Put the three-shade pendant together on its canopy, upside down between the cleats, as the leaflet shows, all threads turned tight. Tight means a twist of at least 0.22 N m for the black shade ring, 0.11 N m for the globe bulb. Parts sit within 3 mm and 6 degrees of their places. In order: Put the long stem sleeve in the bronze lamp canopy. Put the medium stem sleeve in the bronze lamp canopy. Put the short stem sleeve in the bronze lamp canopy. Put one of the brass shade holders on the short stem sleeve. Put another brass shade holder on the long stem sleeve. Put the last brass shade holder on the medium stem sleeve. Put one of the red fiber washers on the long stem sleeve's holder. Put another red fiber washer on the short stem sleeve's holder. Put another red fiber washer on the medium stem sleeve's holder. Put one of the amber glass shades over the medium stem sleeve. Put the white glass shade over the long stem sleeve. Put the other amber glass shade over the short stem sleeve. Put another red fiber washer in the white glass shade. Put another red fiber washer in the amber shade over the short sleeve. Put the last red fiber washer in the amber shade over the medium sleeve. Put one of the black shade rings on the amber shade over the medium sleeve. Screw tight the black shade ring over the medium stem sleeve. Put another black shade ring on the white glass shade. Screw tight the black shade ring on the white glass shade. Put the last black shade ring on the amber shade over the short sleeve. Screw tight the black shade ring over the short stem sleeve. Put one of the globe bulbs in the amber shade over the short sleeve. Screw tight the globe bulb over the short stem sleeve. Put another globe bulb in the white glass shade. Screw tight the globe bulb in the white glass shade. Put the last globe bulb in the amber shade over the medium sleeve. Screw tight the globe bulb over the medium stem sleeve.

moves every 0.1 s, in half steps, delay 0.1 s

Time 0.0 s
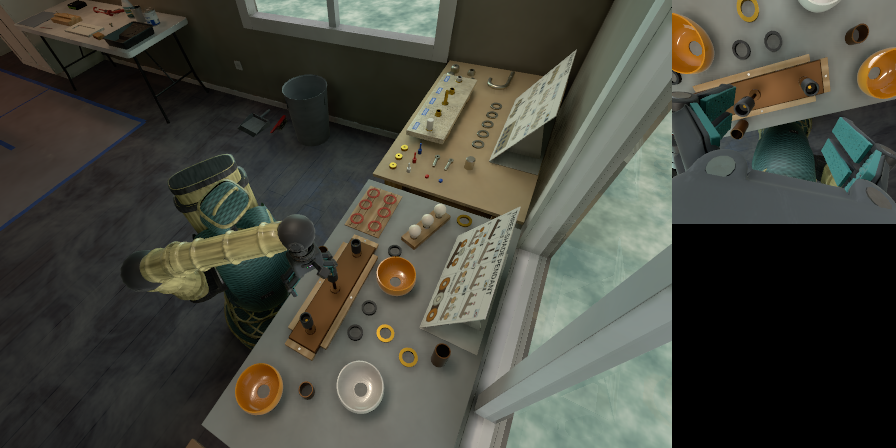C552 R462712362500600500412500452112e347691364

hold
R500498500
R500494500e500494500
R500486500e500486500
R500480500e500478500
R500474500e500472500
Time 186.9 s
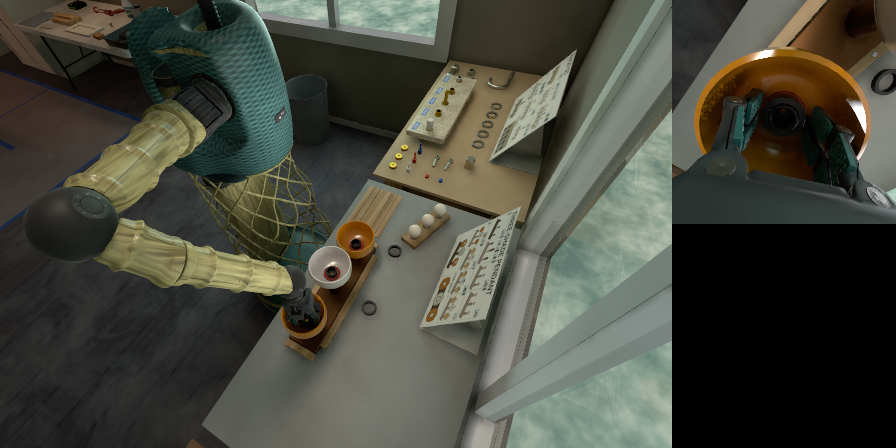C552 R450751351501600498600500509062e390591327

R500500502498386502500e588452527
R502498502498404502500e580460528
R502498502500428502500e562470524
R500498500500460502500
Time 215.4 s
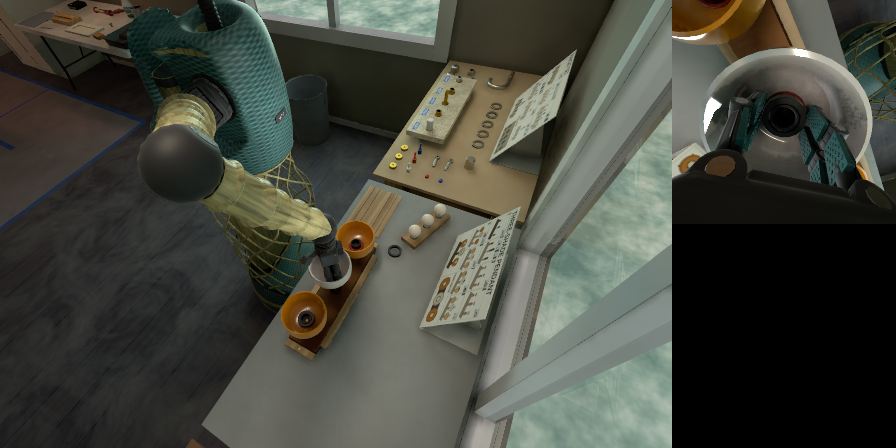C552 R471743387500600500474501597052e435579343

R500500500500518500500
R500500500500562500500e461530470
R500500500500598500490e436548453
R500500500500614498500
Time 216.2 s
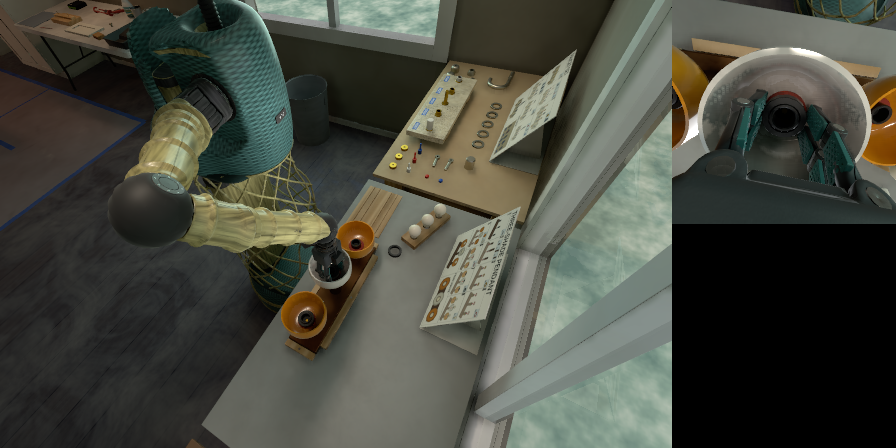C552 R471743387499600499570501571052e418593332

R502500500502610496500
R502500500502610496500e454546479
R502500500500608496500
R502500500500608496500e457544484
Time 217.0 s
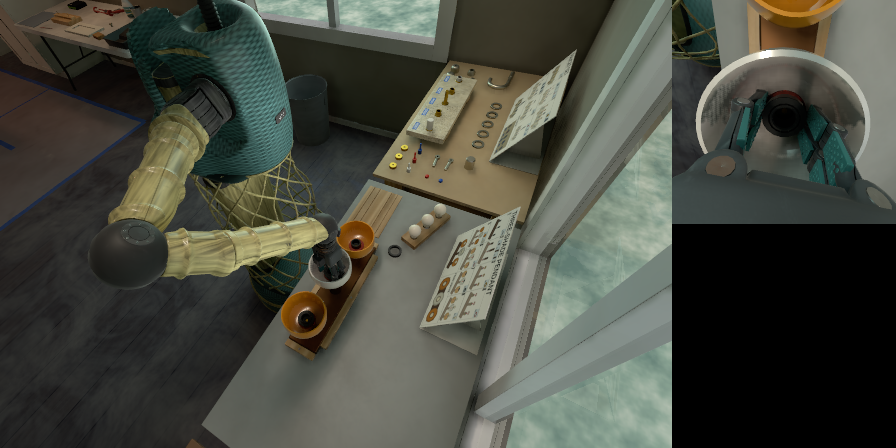C552 R471743387499600500567501425052e402610324

R502500500498604496500
R502500500498604498500e479530494
R502500500498604498500
R502500498498604498500
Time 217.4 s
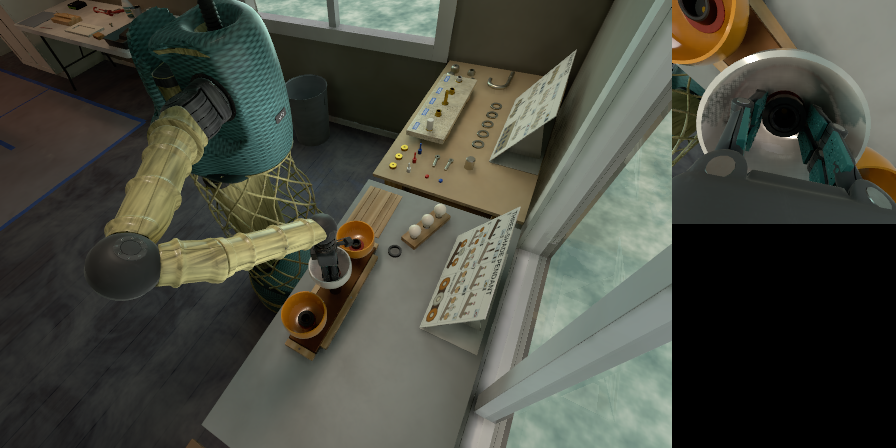C552 R471743387500600500495500400052e397617322

R502500498498604498500e482524496
R502500498500604498500
R502500498500604498500
R502500498500604498500e488520499
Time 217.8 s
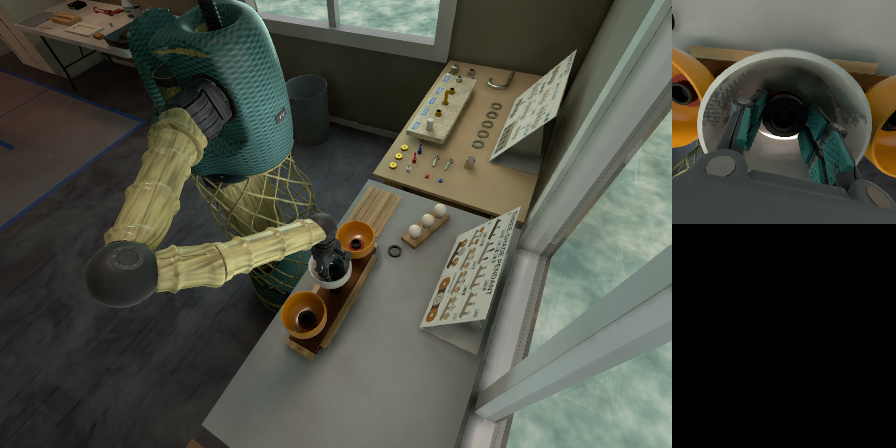C552 R471743387500600500427500432051e393622322

R502500498500604498500
R500500498500604498500e482522498
R500500498500606498500
R500500498500604498500
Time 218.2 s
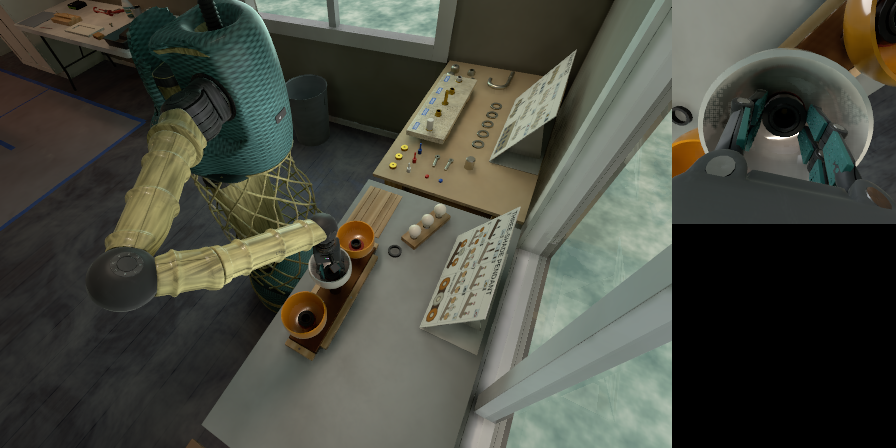C552 R471743387499600500400499503051e391626321

R500500498498582498500e488516499
R500500498498540498500
hold
hold
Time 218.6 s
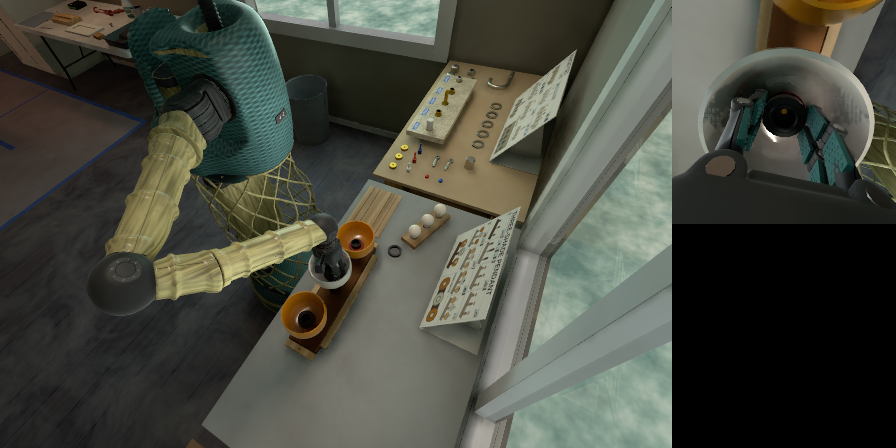C552 R471743387499600500417499556052e389629321

R500500500500500500500
hold
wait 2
R500500500500500500500
hold
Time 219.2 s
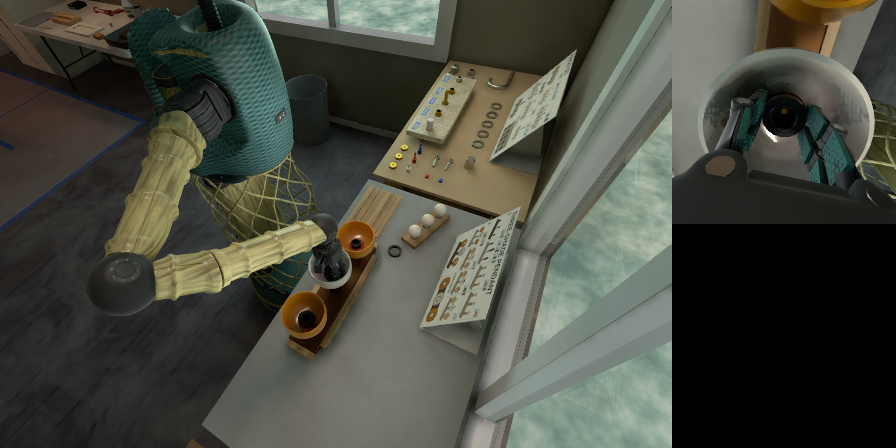C552 R471743387499600500418499557052e389629321

hold
hold
R500500500500498500510
hold
hold
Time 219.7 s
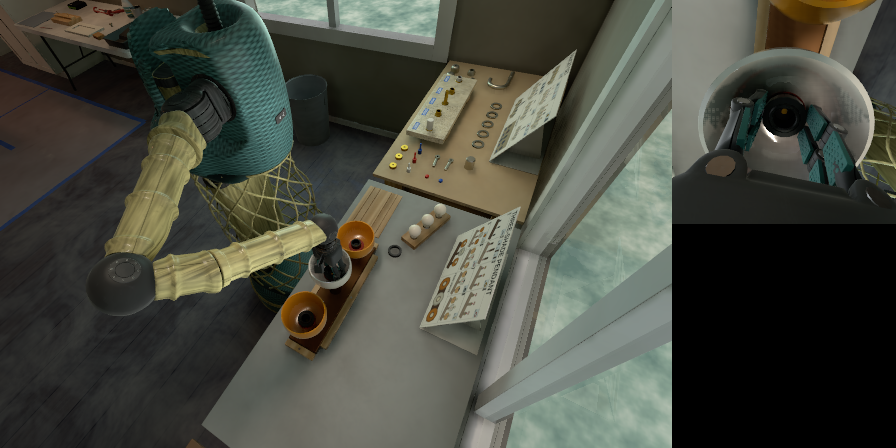C552 R471743387499600500418499558051e389629321

hold
hold
R500498502498472498500
R500498502496430498500
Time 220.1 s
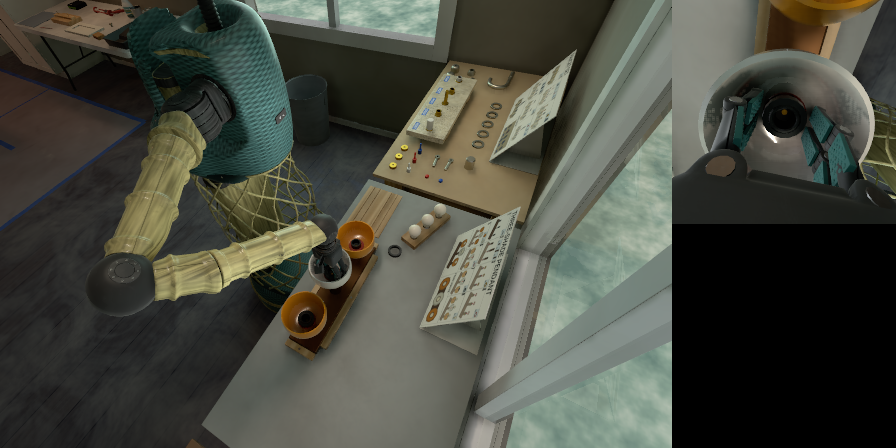C552 R471743387499600500418499557062e389629321

R500498500498404500500e506488501
R500500500498396502500
R500500502498392502500
R500500502498392502500
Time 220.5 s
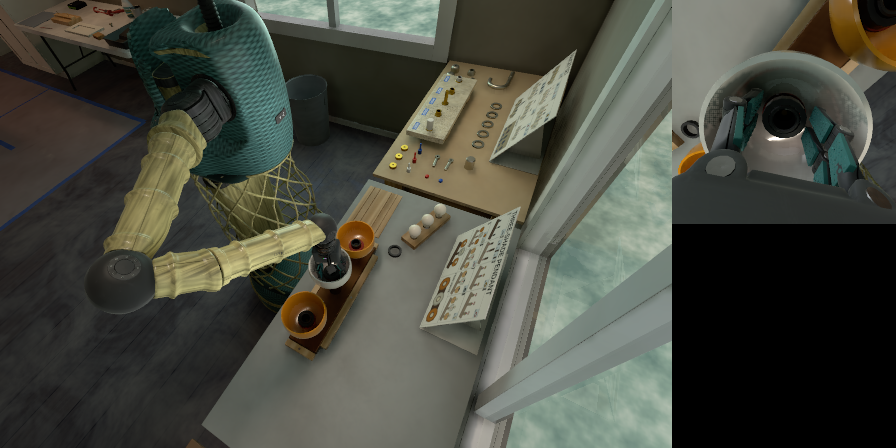C552 R471743387501600499400501499062e390626321

R502498502500392502500e512480501
R500498502500392502500
R500500502498394502500e514482501
R500500500498392500500
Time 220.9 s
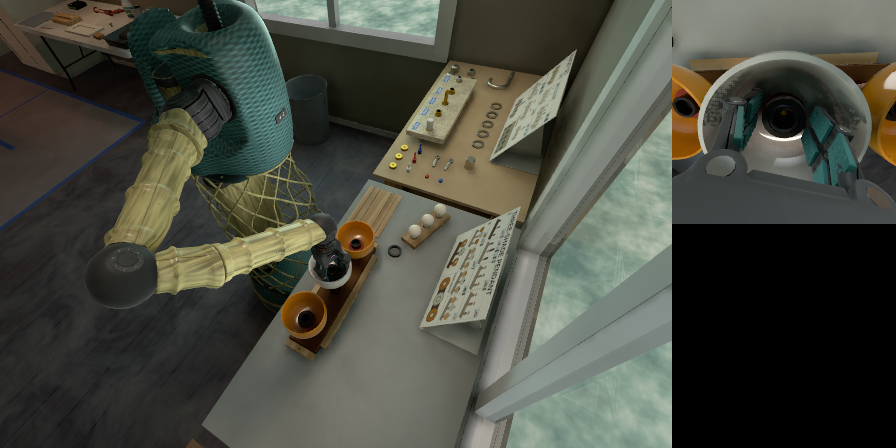C552 R471743387501600499432500427062e393622322

R500500500498392502500
R500498502498394502500e520470504
R502498502498394502500e518476504
R502498502498392502500
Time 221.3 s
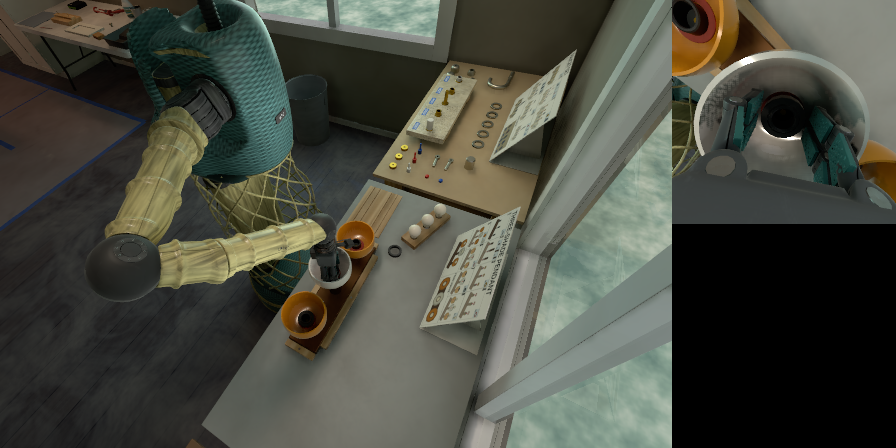C552 R471743387501600499505499400062e397616323

R500500500498394502500e529468509
R500500500498394502500e525468509
R500498502498392502500
R500498502498394502500e531464511
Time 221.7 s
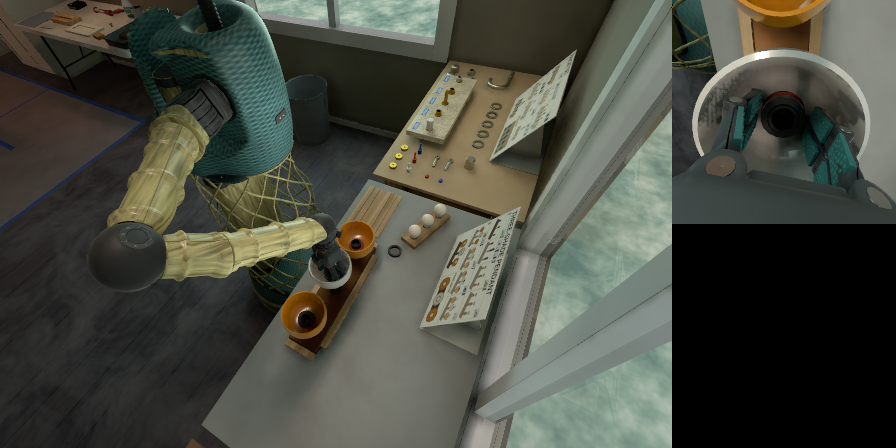C552 R471744387501600499575498434062e402610324

R500498502498394502500
R500500502498392502500e537462516
R502498500498390502500e538460518
R500498500498390502500
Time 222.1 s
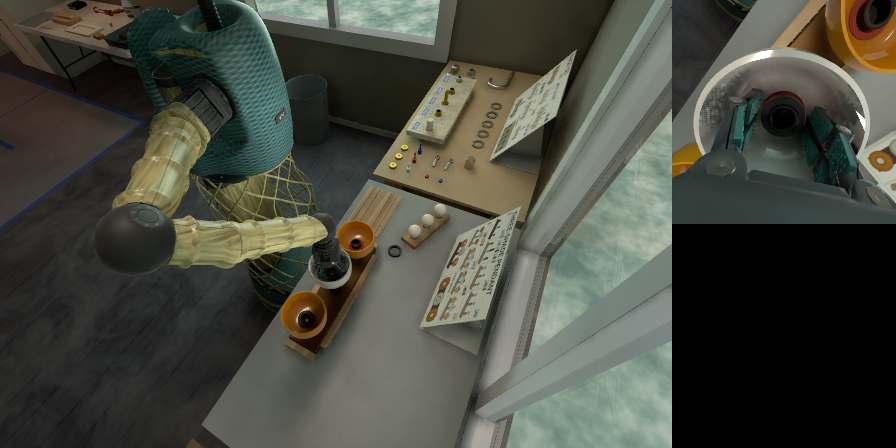C552 R471743387501600499600499508062e410602327

R500498502498388502500e550452527
R500500502498388504500e553452529
R500500502498388504500
R502500500498384502500e566444543
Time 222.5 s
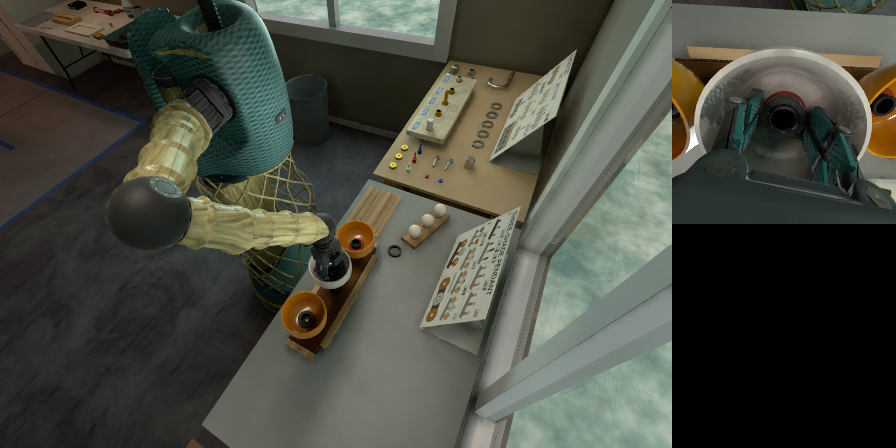C552 R471743387501600499562500579062e420592332

R502498502500396502500
R500498502500418502500e551460537
R500498500498448502500
R498500500500478500500
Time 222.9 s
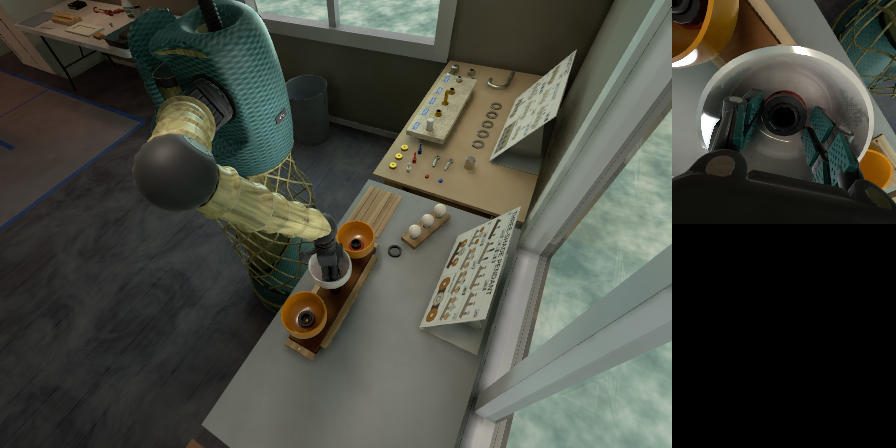C552 R471743387501600499491501600062e433581341

R500500500500496500483
hold
hold
R500500500500500500500
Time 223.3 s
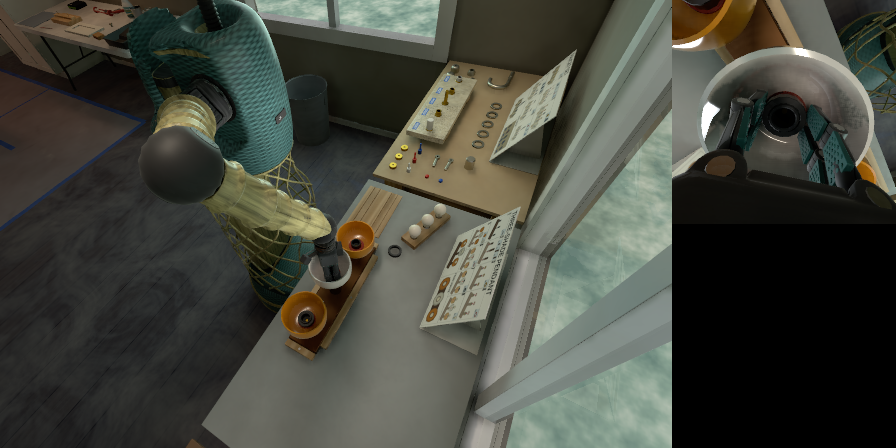C552 R471743387501600499482501598051e435580343

R500500500500524500500
R500500500500570498500e451536463
R500500500502604498490e429554449
R500500500502614498500e427560450
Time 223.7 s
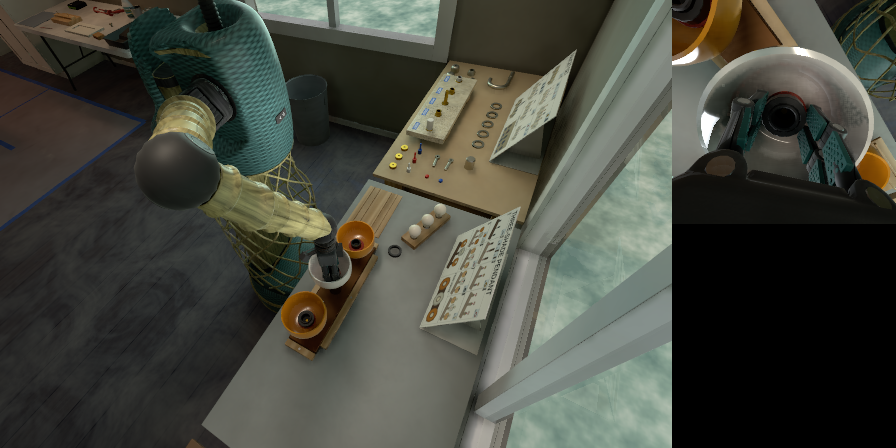C552 R471743387501600499504501600051e431583340

R500500502502614498500
R500500502502614496500e435556463
R502500502502612496500e437556466
R502500502502610496500
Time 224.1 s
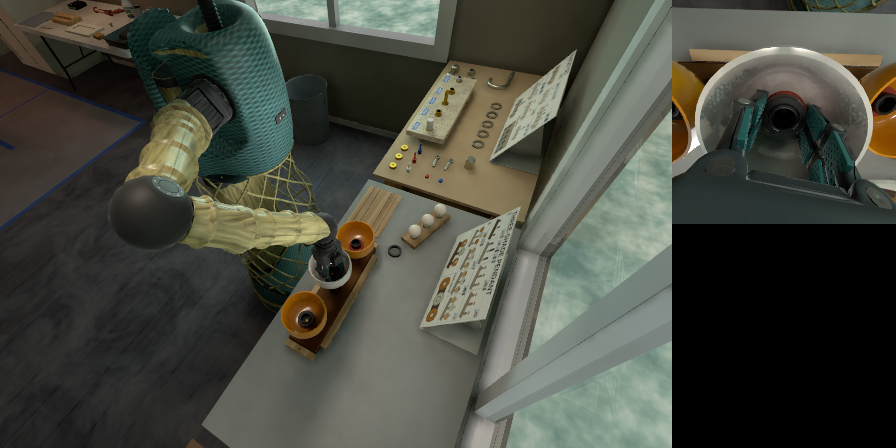C552 R471743387500600498578501563051e418594331

R502500502502608496500e446548475
R502500502503608494500
R502500502503608494500e450548481
R502500502501606494500
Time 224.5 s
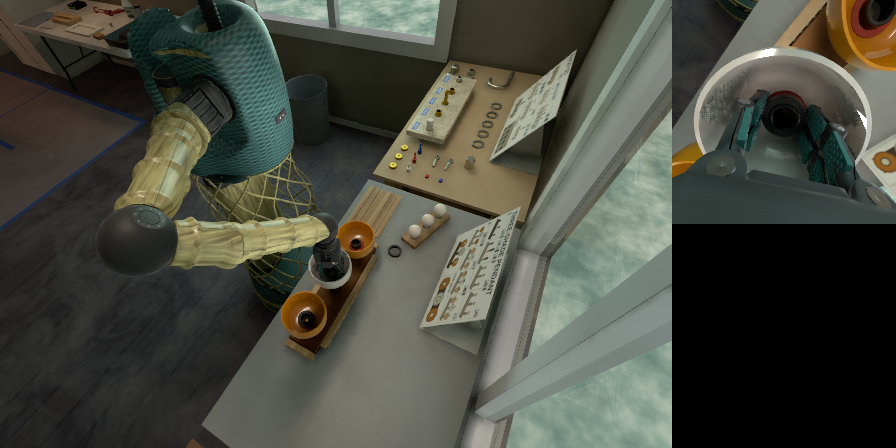C552 R471743387499600499599501486051e408604326

R502500502501608494500e463540488
R502500502500608496500
R502500502500608496500e469538491
R502500502500608496500
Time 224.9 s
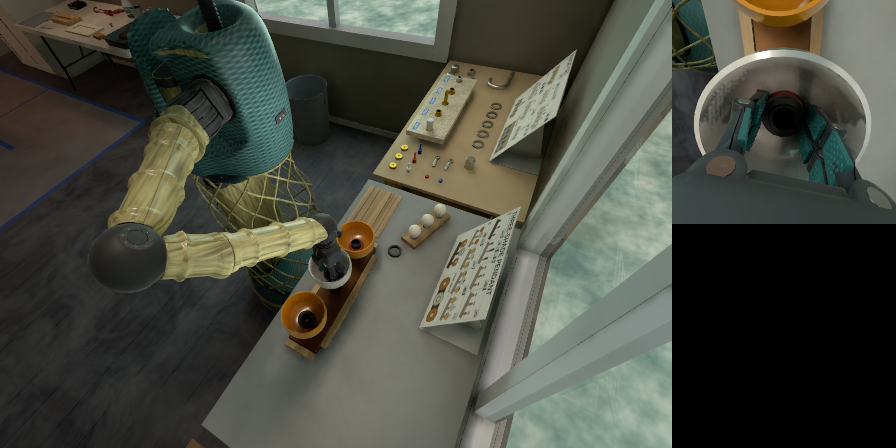C552 R471743387500600499559500419050e401612324

R502500500500608496500
R502500500500608496500e476530496
R502500500500608498500
R502500500500608498500e480530496
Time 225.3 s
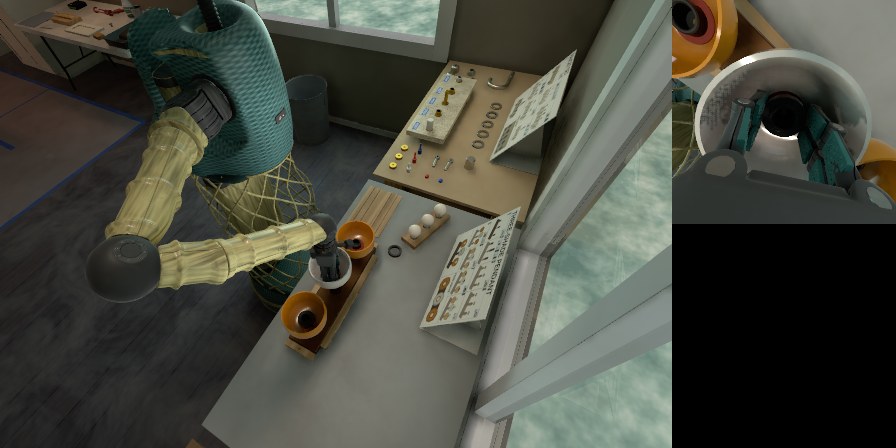C552 R471744387500600499483499402050e396618322

R502500500500608498500
R502500500500608496500
R502500500500604496500e484522498
R502500500502604496500
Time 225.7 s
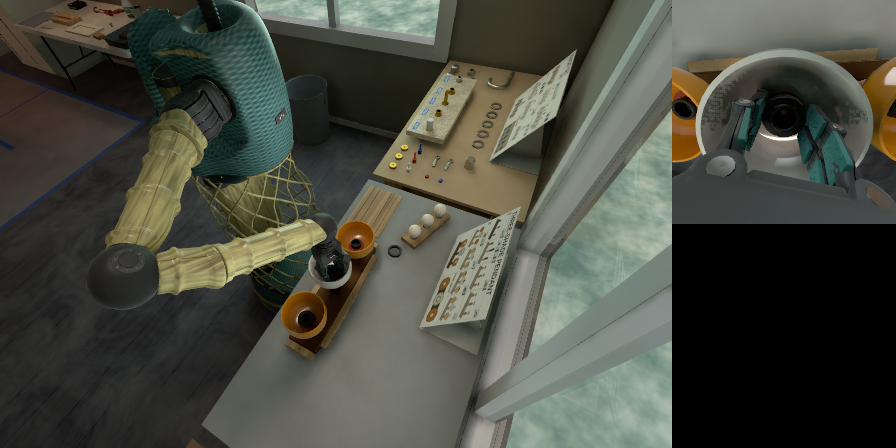C552 R471744387500600499417499444050e393623322

R502500500502602496500
R502500500502602496500e478522498
R502500500501604494500
R502500500501590494500
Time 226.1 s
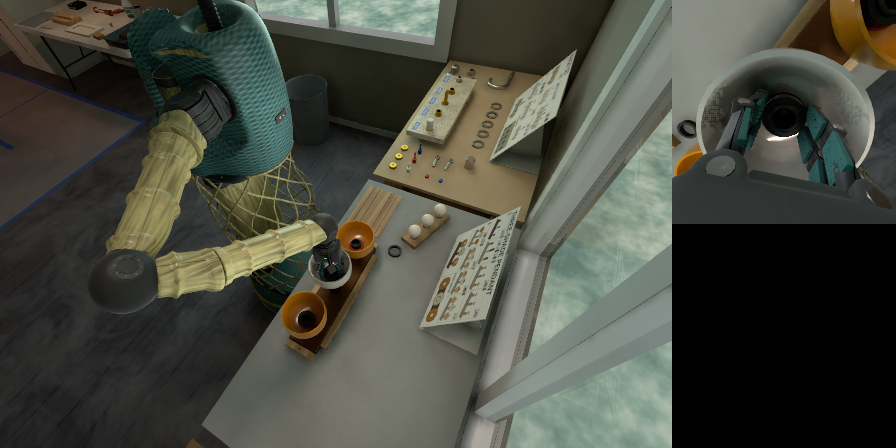C552 R471744387499600499402499518050e391628321

R502500500498552496500
hold
R502500500498502498500
hold
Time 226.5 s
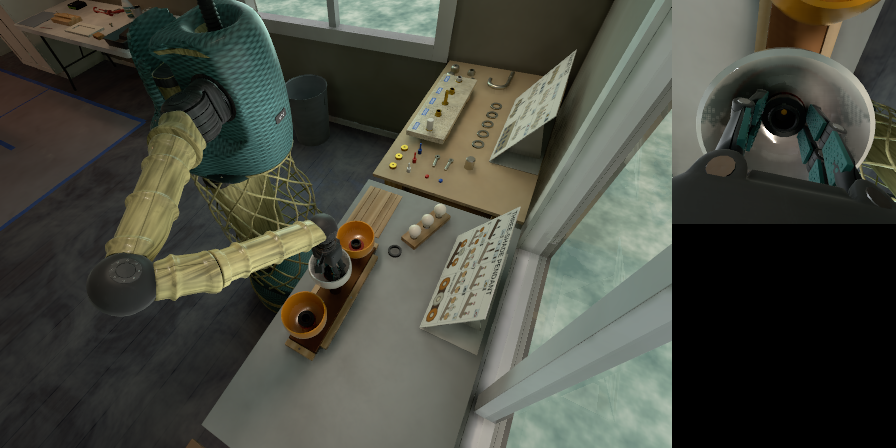C552 R471744387500600500418500557050e389629321

hold
R500500500498498498512
hold
hold
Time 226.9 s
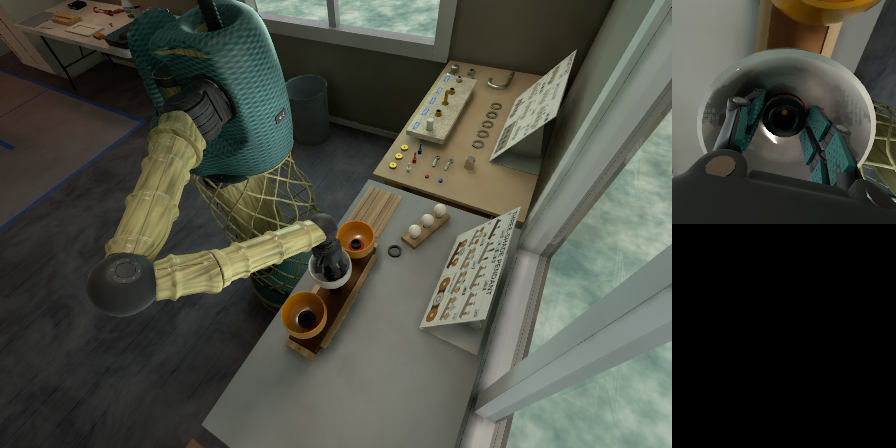C552 R471744387500600499417500556062e389629321

R500500502500500498500
R500500502500488498500
R500500502500450500500e500498500
R502498502498414500500
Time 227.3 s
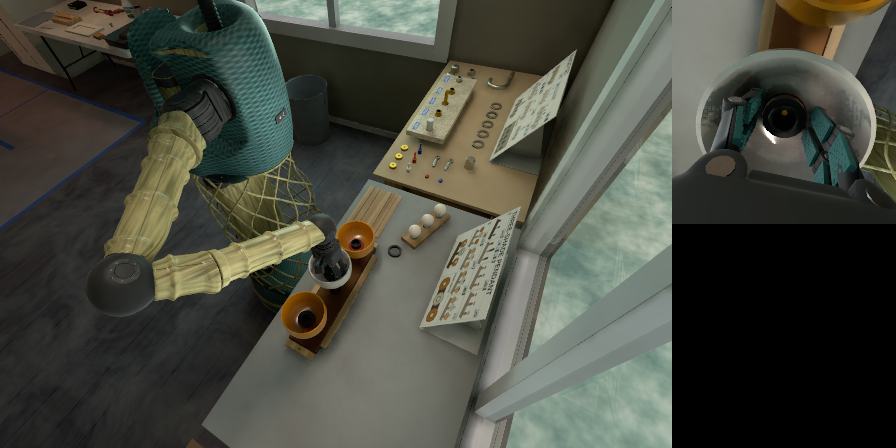C552 R471744387501600499413501549062e388629321

R502498502498398500500
R500500502498394502500e514482501
R500500500498394502500
R500500500498392502500
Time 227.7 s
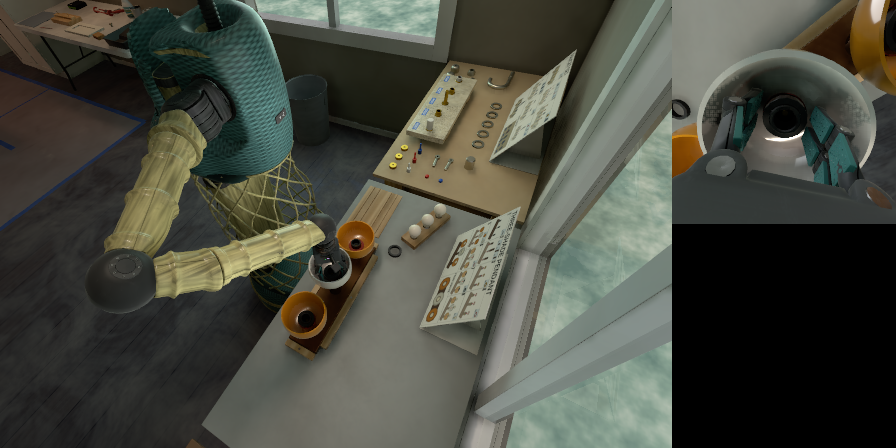C552 R471744387501600499403501476062e390626321

R500498500498392502500e514478501
R500498502498394502500
R500498502498394502500e512480501
R500500502498392502500
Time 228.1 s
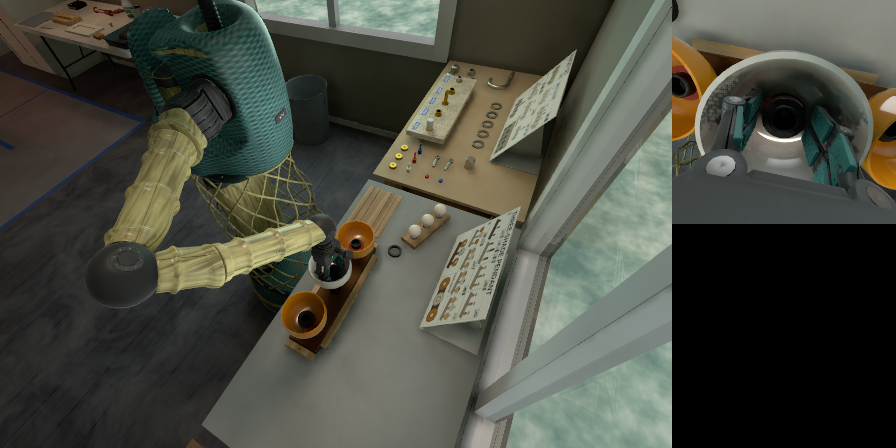C552 R471744387501600500449500414062e393622322

R500500502498394502500
R502498500498394500500e520476506
R500498500498394502500
R500500502498392502500e525474507
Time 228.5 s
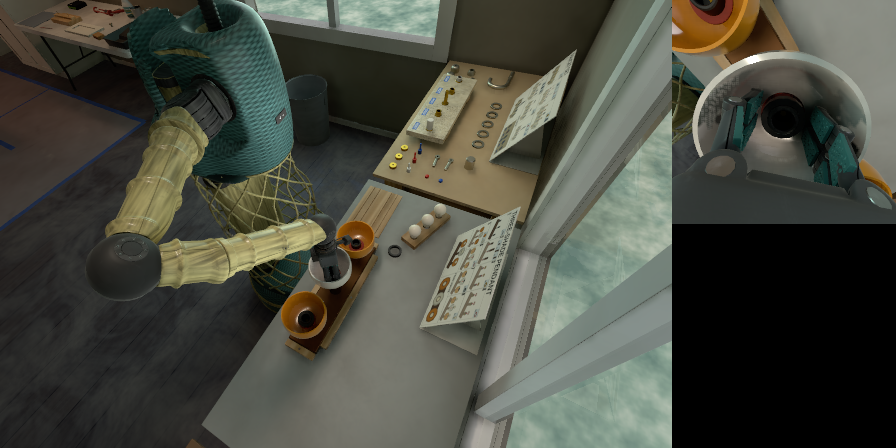C552 R471744387501600500526499404062e397616323

R500500502498392502500
R500500502498394500500e525468509
R500498500498394500500e527466511
R500498500498392502500e531460511
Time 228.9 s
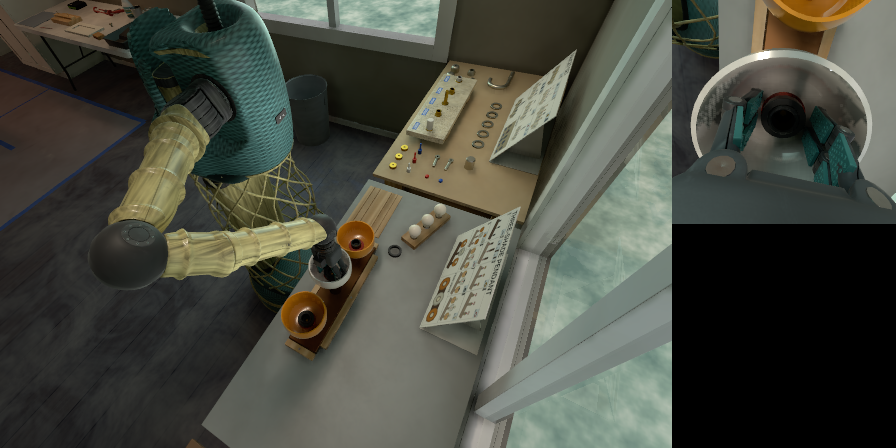C552 R471744387502600500587498452062e403610324

R502498500498394502500
R500500502498394502500e539456516
R500498502498390502500e542460520
R500498502498388502500
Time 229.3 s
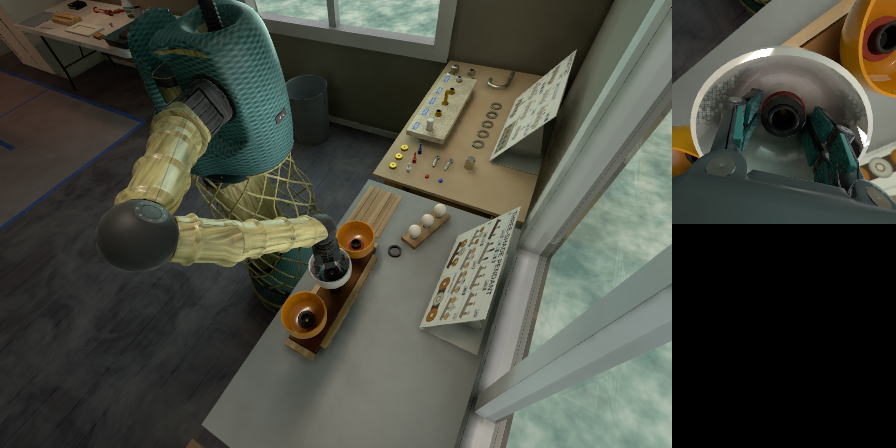C552 R471744387501600500595499530062e410601327

R500498502498388500500e553450529
R502500500498386500500e557448534
R500500502498384502500e566446541
R500498500496390502500
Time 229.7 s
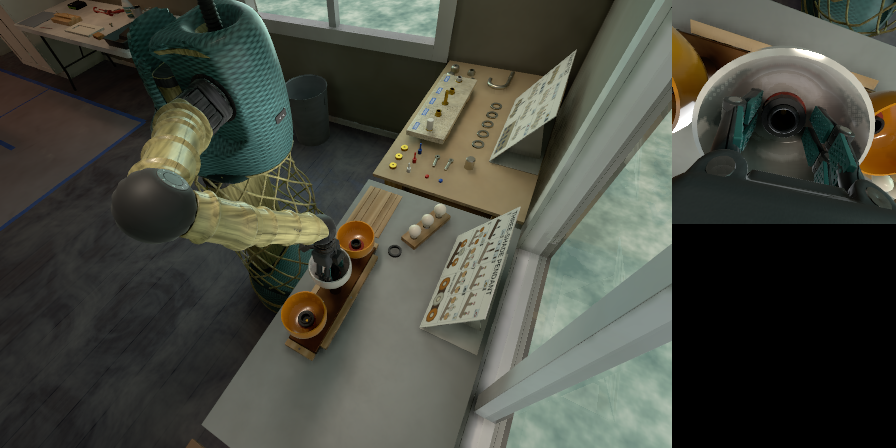C552 R471744387502600500542499591062e421591333

R500498502498410502500e560454542
R502498502498436502500
R500498500500466500500
R500500500500490500483
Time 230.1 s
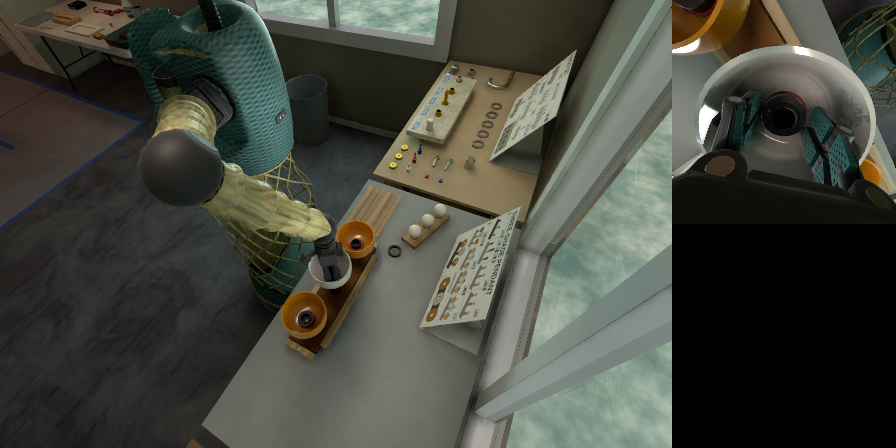C552 R471744387501600499483501599062e434581342

hold
hold
hold
R500500502500512500500
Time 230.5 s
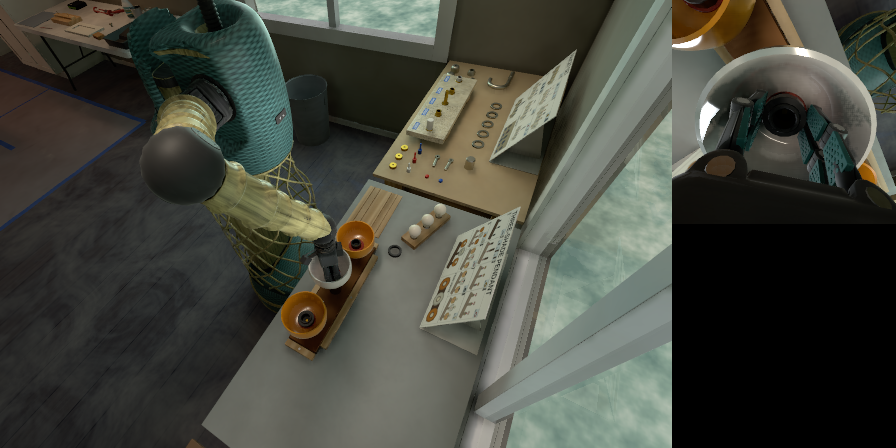C552 R471744387501600499481501598052e435580343

R500500502502554500500e461530470
R500500502502594498490
R500500502502614498500e423560446
R500500502502618496500
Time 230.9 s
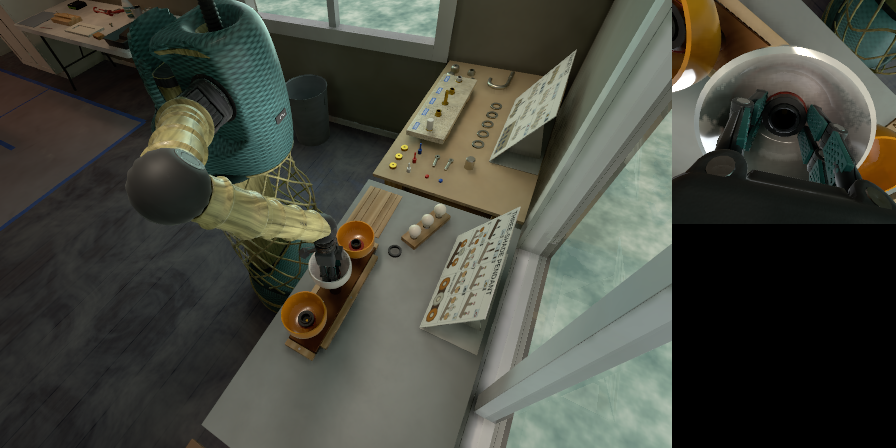C552 R471744387501600499528501596052e428585338

R500500502504616496500e430562461
R500500502504612496500e433558465
R500500502505612494500
R502500504505612494500e439552472
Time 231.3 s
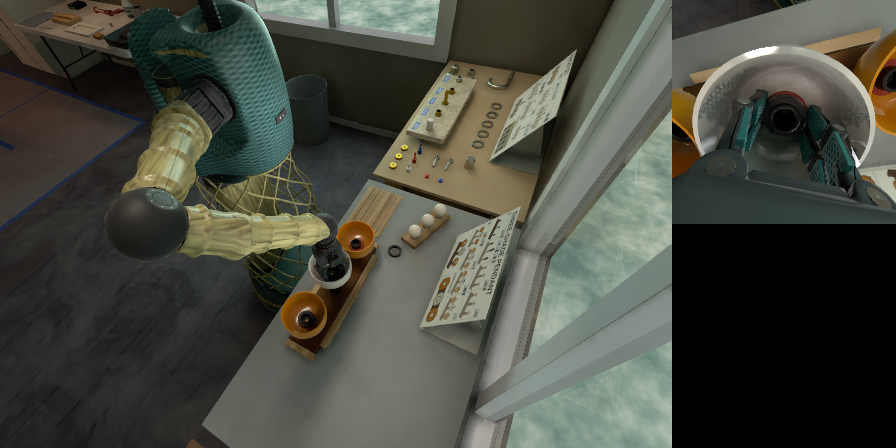C552 R471744387499600498590501543051e416597330

R502500504503614494500
R502500504503612494500e450550481
R502500504503610494500
R502500502501610494500e455548485
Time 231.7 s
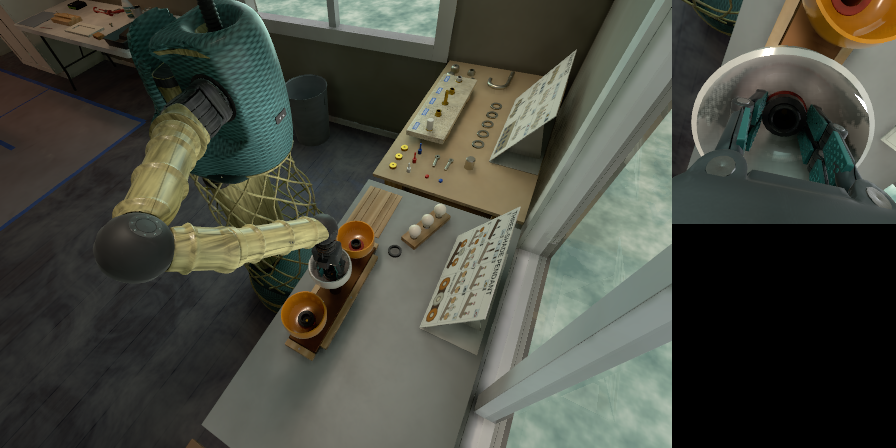C552 R471744387499600499593501462051e407606326

R502500502501608494500
R502500502501606494500
R504500502498606496500e471536491
R504500502500606496500
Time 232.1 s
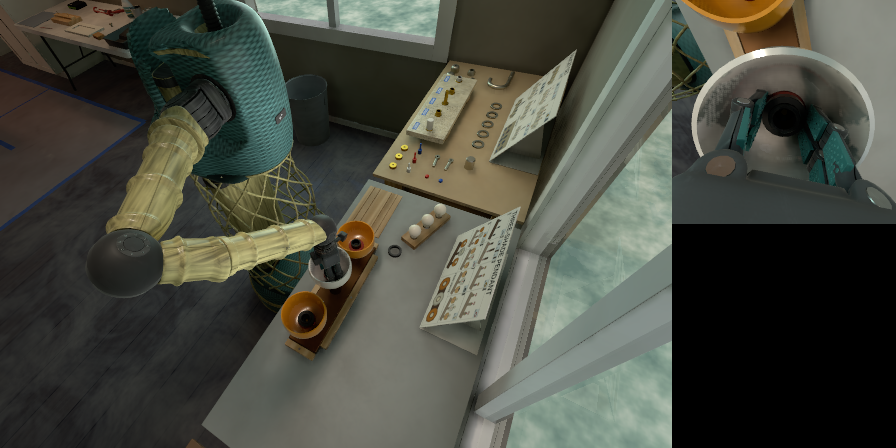C552 R471744387500600500538500407051e399614323

R504500502500608496500
R504500500500606498500
R504500500500606498500e482526496
R504500500502606498500
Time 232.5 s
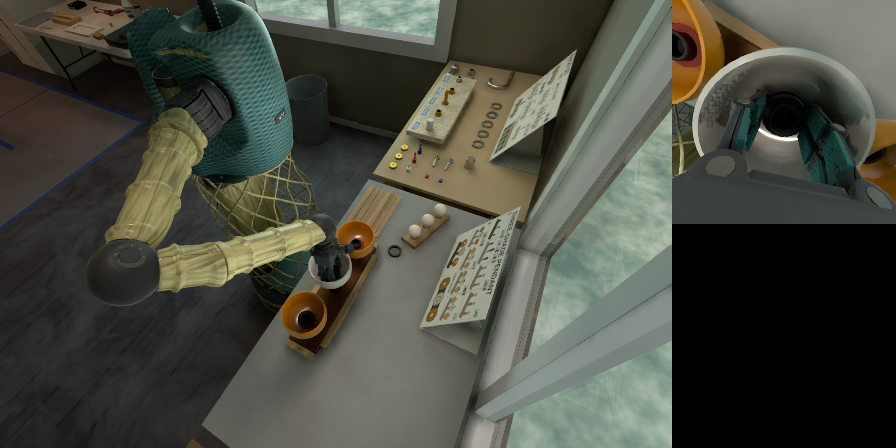C552 R471744387501600499461500408051e395620322

R504500500502606496500
R504500500502606496500e480524498
R502500498502606496500
R502500498502600496500
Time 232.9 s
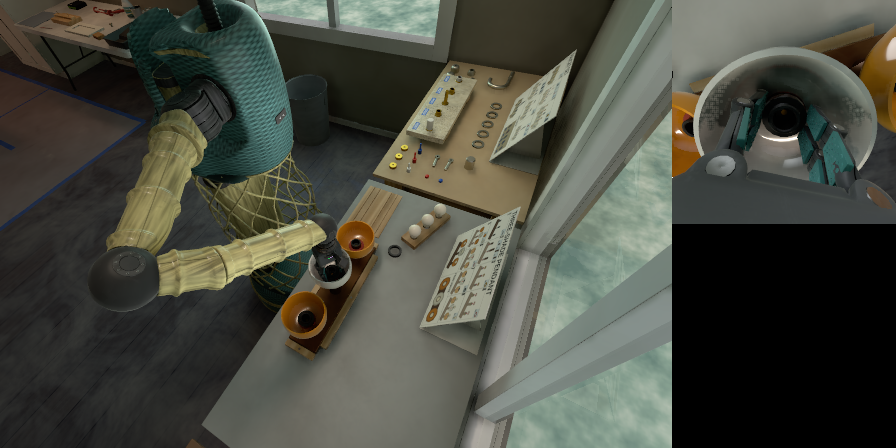C552 R471744388500600499407499463051e393625322

R502500498503590494500e478522500
R502500498501570494500
R500500498500552496500
R500498498500534498500
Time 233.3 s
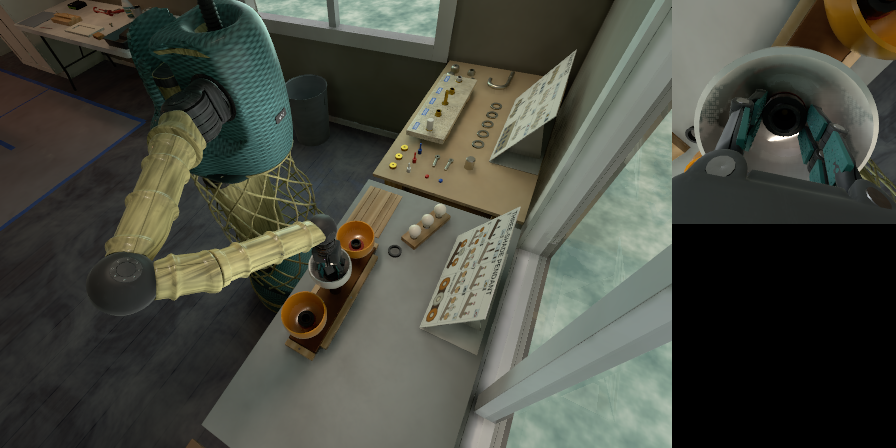C552 R471744388501600500402501520052e389629321

hold
hold
R502500502498502500511
hold
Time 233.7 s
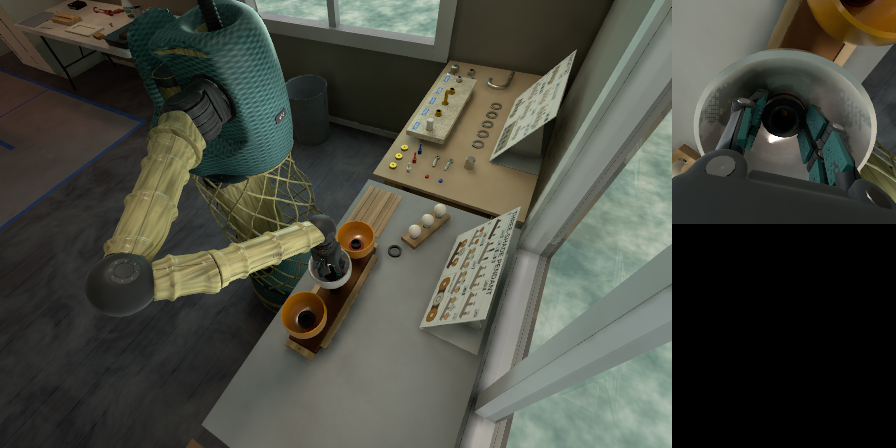C552 R471744387501600500405501530051e388629321

hold
hold
hold
R500484500
R500460502
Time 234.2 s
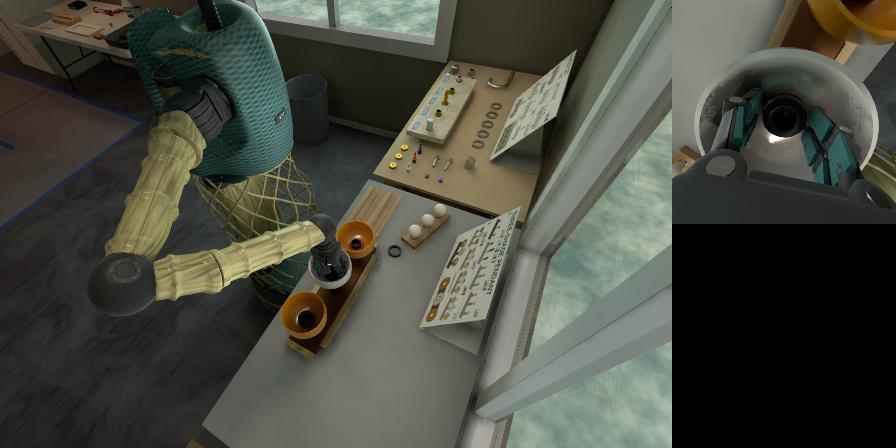C552 R471744387501600499405502530062e389629321

R500428502
R500404502e462474502
R513402511500498500500e482474502
R532420523500492502512
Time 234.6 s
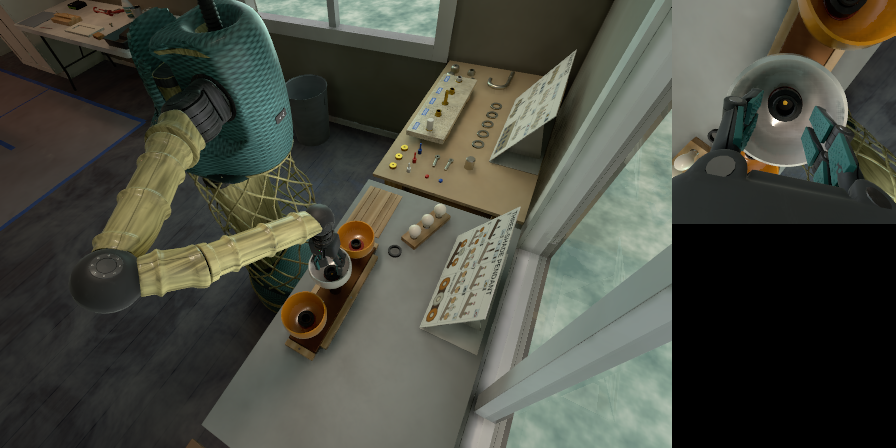C552 R471731387502600499405502530062e383625321

R562448542500480502500
R591474559500462502500
R605494571500446502500e659472522
R605506573500438502500e658484532
